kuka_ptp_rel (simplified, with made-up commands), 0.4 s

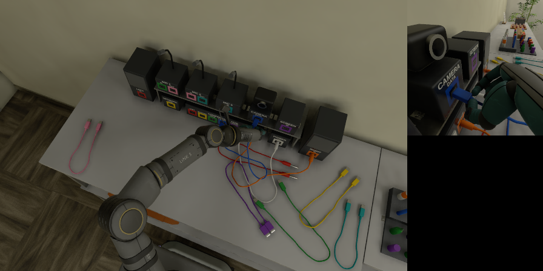R joints 125 -47 112 95 -4 27 120, 624 -56 136, 71 -1 -71, -1 -100 0, 1, tips 12 29 90, 15 48 93, 6 38 53. Torso joints 495. Base. Camera 164 -71 1000, 39 17 -91, 37 -93 -1

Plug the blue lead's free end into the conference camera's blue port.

PTP_REL {A1 0.97, A2 -0.63, A3 0.67, A4 -1.34, A5 0.37, A6 0.48, A7 -0.12}
GRIP(0.1)
